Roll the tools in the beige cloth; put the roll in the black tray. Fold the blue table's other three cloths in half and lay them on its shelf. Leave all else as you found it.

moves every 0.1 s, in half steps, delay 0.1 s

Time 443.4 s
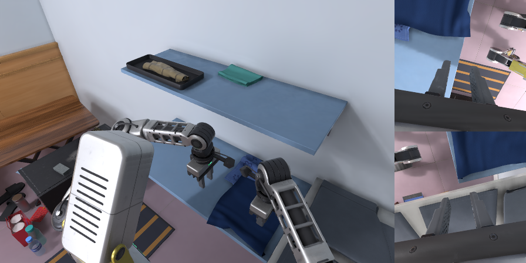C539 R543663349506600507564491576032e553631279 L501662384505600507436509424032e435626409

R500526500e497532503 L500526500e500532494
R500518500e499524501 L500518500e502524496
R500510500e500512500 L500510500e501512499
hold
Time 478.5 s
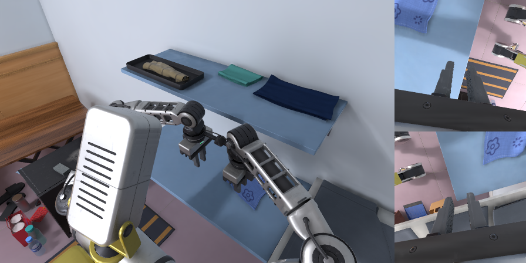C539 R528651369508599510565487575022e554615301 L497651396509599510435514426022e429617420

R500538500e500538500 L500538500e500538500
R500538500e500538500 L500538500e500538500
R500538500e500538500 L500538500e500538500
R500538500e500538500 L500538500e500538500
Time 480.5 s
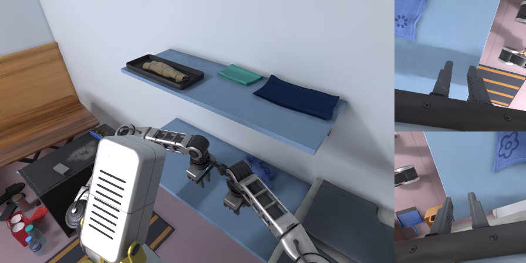C539 R531687373510599511565485574025e557641303 L502687403510599511435515426025e430645424

R530548537501508499500 L539548551
R534544542500510500500 L545544557
R536538543500512500500 L547540557
R534536542500512500500e494512527 L545536554
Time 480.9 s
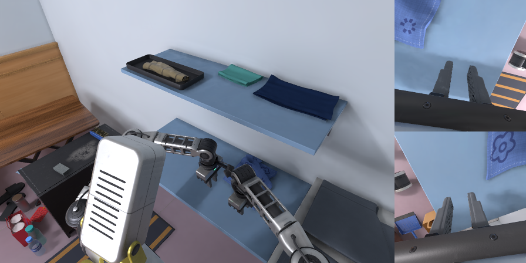C539 R538699381511599511570485570025e557647308 L510698413510599511435515426025e435651424

R533534537501510499500 L541532549
R529532533501510499500 L537530545
R526530530501508501500 L536530540
R526528530500508500500 L532530536
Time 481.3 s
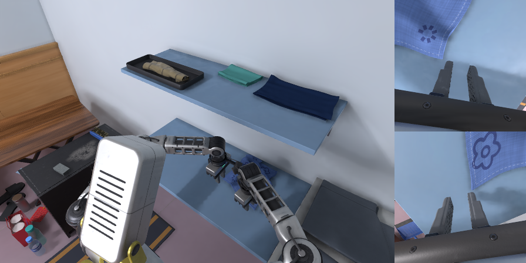C539 R545706390512599510576485564025e556650315 L519706425510599511435515426025e442656422

R524528527501508499500 L528528531e526514485
R517522519501506499500 L521520527e522506486
R511514512 L515512516
R507504507 L508506509
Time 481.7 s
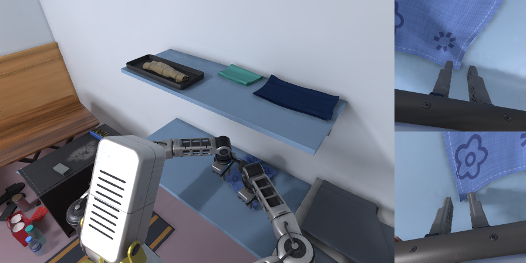C539 R550712396513599509579485559025e555654319 L525712432510599511435515426025e448660418

R503500503
hold
hold
R499508501 L500506500
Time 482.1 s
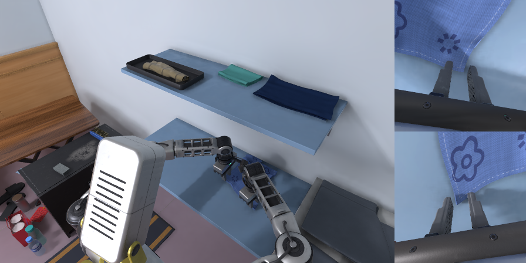C539 R551713397513599509579484559025e554654320 L526713433510599511435515426025e449660418

R498516504 L501514501
R500520506 L503518503501500501500
R500516506501502501500 L503516503
R500510503 L501510501
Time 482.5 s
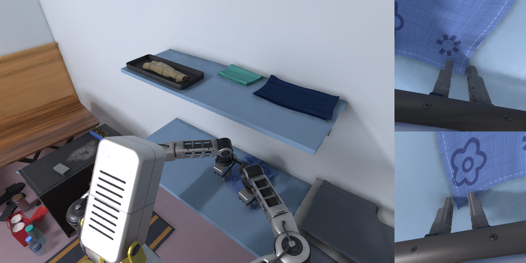C539 R550716397513599509579484559025e554656321 L527716433510599512435515426025e450661417

R500502503500500500500
R500500500
hold
hold
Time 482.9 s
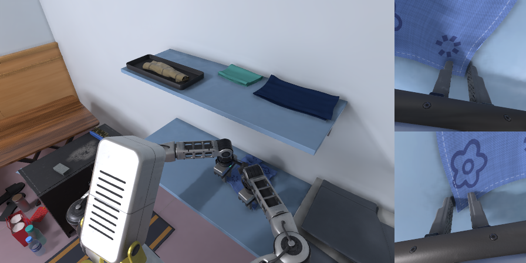C539 R550717398512599510579484559025e554656321 L527717433510599512435515426025e450662417

R501502501
R501504501 L500502500
R500506500
L500502500
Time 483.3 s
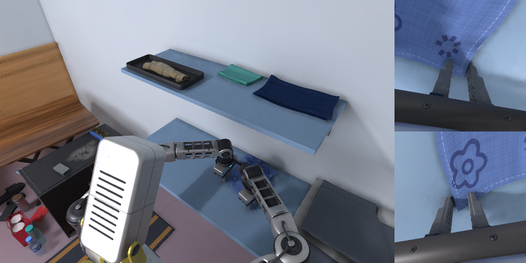C539 R551717398512599510579484559025e554657322 L527717433510599512435515426025e450662417

R500502500 L500502500
R501502501500500500493 L501502501500500500495
R501504501 L501502501
R504506502500500500494 L503502503500500500493
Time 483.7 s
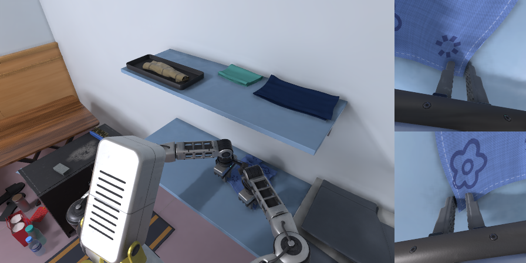C539 R551718398512599510579484559018e554657322 L527717434510599512435515426020e450662417

R505506503
R505506503500500500495 L504500504500500500495
R505504503 L504502504
R504504502 L503502503500500500495
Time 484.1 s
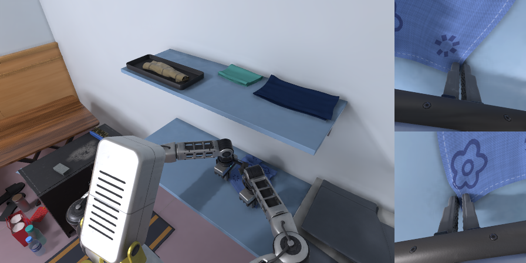C539 R551718399512599510579484559009e554657322 L527717434510599512435515426006e451663417

R504504502 L504502504
R503504503
R503506503 L504502502
L501502501
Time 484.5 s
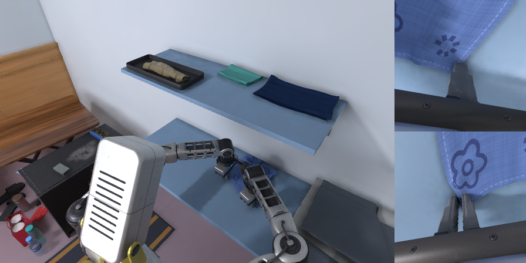C539 R552718399512599510579484559009e554657322 L528718435510599512435515426000e452663416

L500504500
hold
hold
L501494501499500501500
L501488501497500503510
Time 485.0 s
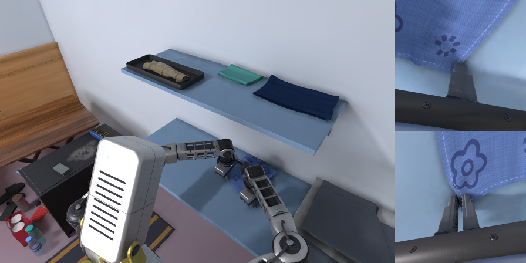C539 R552718399512599510579484559009e554657322 L528718435510599512435516426000e452663416

L501486501496500501509
L501486501494500502522
L504490502493500507500
L504494502493500507500
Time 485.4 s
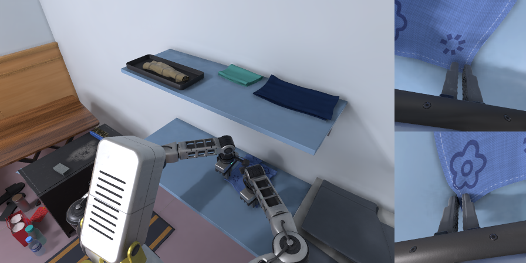C539 R552718399513599510579484559009e554657322 L528715435508599509435512425022e453662414

L501498501496500504500
hold
hold
hold
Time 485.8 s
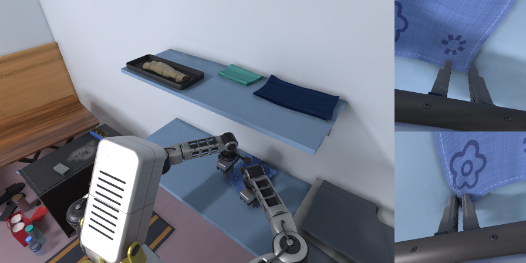C539 R552718399513599510579484559009e554657322 L529714436505600505434507425028e457663411

L504508502497500503500
L504514502494500505500
L504516499495500507500
L503514500497500505500
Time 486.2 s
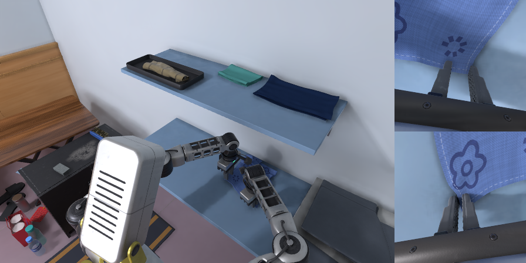C539 R552718399512599510579484559009e554657322 L529715436503600503434504425028e461664408

L501510499497500503500
hold
hold
hold
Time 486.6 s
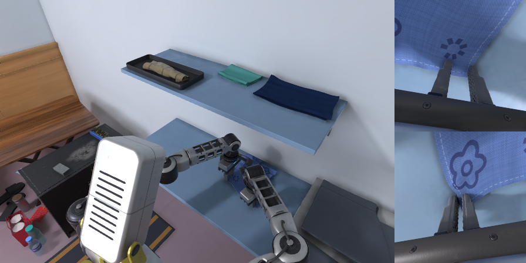C539 R552718399513599510579484559009e554657322 L529717435501600501434501425028e465665402

hold
hold
L501502501
hold
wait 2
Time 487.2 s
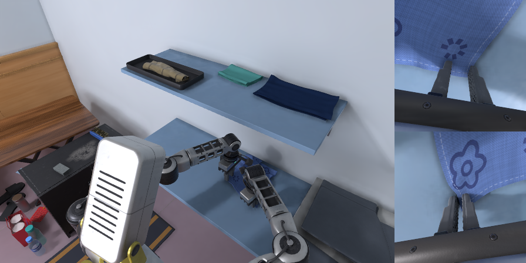C539 R552718399513599510579484559009e554657322 L530717436501600501434501425028e465665402

L501502501
L501504501
L501508499
L500508500
L500508500
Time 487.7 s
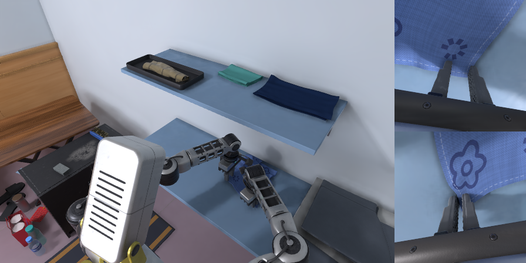C539 R552718399513599510579484559009e554657322 L530718436501600501434501425028e466666401

hold
L500508500499500501494
hold
hold
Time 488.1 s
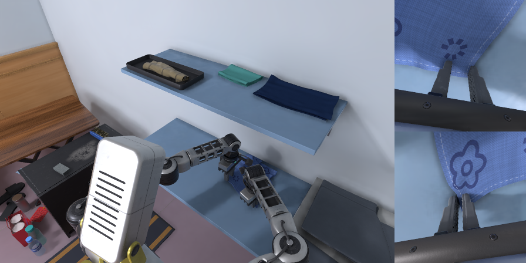C539 R552718399513599510579484559009e554657322 L530718436501600501434501425024e466666400

hold
L499508499500500500494
hold
hold
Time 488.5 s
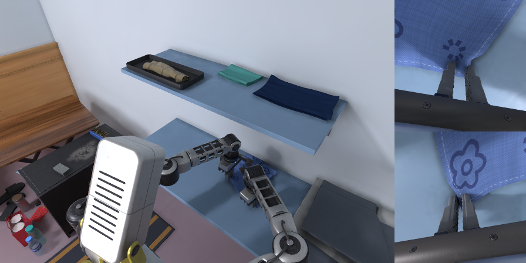C539 R552718399513599510579484559009e554657322 L530718436501600501434502425017e465666402

L499506499
L499506499499500501493
hold
L500508497
